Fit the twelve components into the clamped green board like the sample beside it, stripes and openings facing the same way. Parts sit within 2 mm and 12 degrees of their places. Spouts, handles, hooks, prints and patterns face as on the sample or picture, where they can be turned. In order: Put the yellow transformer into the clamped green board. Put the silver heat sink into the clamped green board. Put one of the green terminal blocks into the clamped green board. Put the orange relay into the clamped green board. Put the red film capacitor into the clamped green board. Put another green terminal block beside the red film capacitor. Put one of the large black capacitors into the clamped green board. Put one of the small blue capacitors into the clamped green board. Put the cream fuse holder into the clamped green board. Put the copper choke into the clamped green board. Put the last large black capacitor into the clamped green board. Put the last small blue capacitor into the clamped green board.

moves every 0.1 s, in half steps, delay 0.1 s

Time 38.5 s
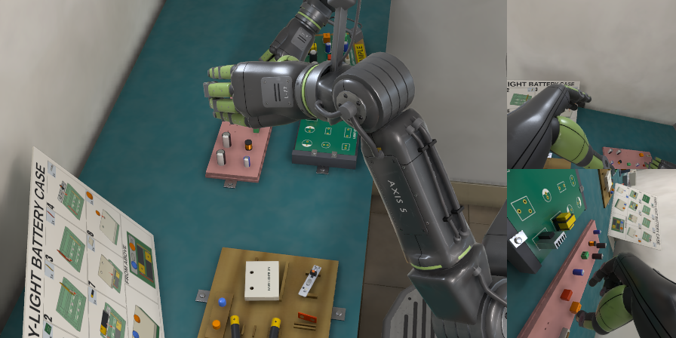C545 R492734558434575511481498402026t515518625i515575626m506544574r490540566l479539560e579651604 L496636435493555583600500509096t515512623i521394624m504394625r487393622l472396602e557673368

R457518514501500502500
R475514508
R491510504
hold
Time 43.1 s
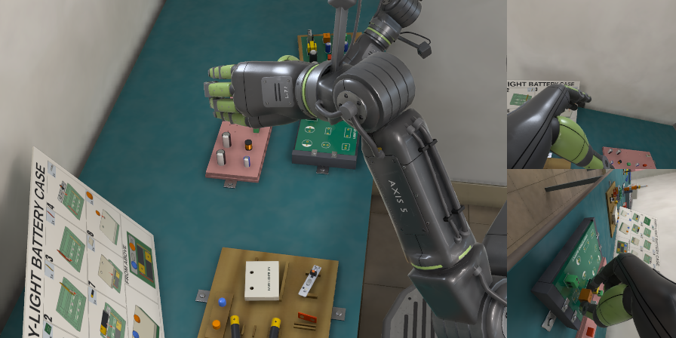C545 R529739548434574510482498402006t515533624i516562626m507545563r490542556l478541551e606664617 L496636435493555583600500509096t515512623i521394624m504394625r487393622l472396602e557673368

R500504502
R502504500
R502504499
R502506500
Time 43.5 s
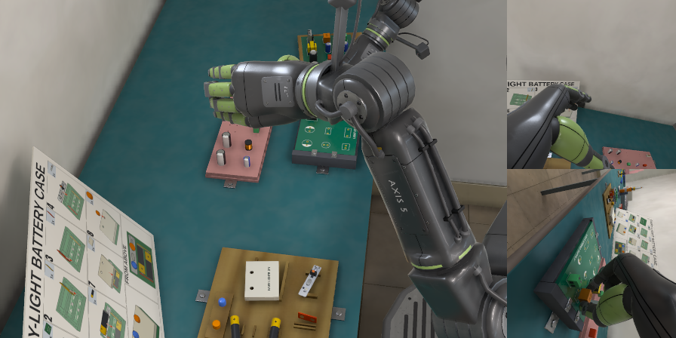C545 R529740548434575507483494402006t516533625i516562626m507545563r490543556l478541551e607666617 L496636435493555583600500509096t515512623i521394624m504394625r487393622l472396602e557673368

R500506500
hold
hold
R502500500
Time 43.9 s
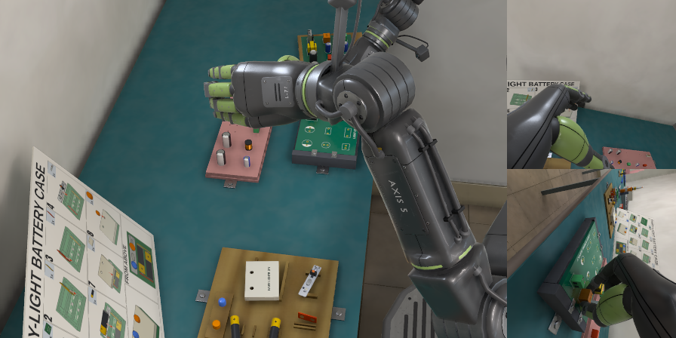C545 R529741548434575507483494402006t515533625i516562626m507545563r490543556l478541551e607667617 L496636435493555583600500509096t515512623i521394624m504394625r487393622l472396602e557673368

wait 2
Rt501504499i500495499
R502498500t501500500i500499500
Rt500498500i500502500
R502496500t500496500i500504500
R502492500t500489500i500510500m500500502r500499502l500499502
R500484500t500487500i500512500m500497504r501497503l500499504
R498476501t500491500i500508500m500498507r500498506l500499503
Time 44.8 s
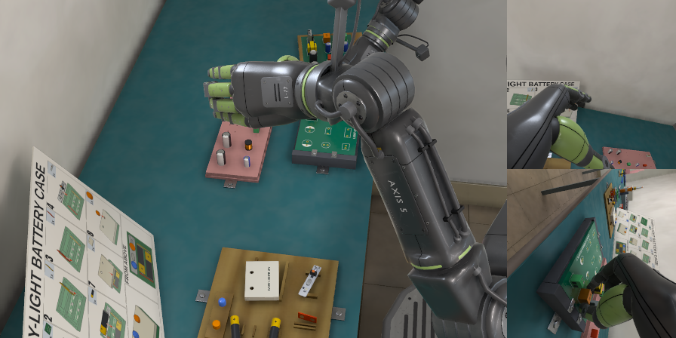C545 R529741548434575507483494402013t515528625i516567626m507545563r490542556l478541552e607666617 L496636435493555583600500509096t515512623i521394624m504394625r487393622l472396602e557673368

R491468504m500498508r500499504l501499505
R471466509m500500506l501499504
R449470516502500499500m500501505r500500502l501499504
R429482521502502499500r500500502
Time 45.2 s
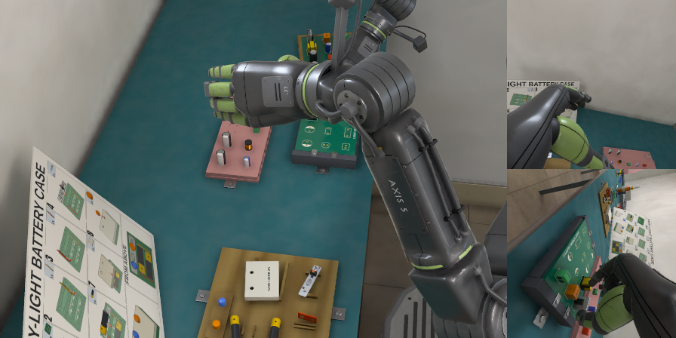C545 R526735549434575507483494402025t515519625i516575626m507542571r490540562l478540557e605660616 L496636435493555583600500509096t515512623i521394624m504394625r487393622l472396602e557673368

R418494525504502499500r500500502
R413510528504502499500r500500502
R413518528504502501500r500500502
R426524523r500500502
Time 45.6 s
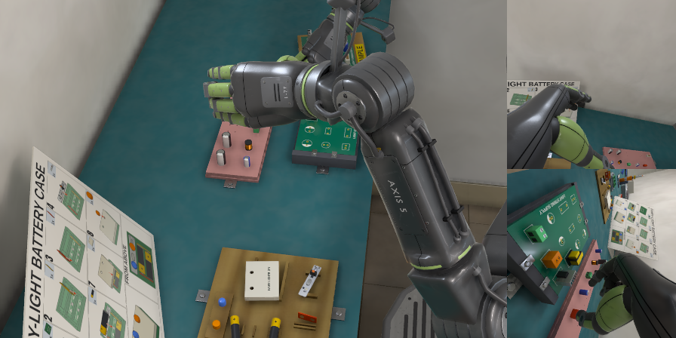C545 R508733554435575510482497402026t515519625i516575626m507544574r490540564l479539559e591653611 L495636435493555583600500509096t515512623i521394624m504394625r487393622l472396602e557673368

R442522519502502500500
R464516512
R484510504
R498504501
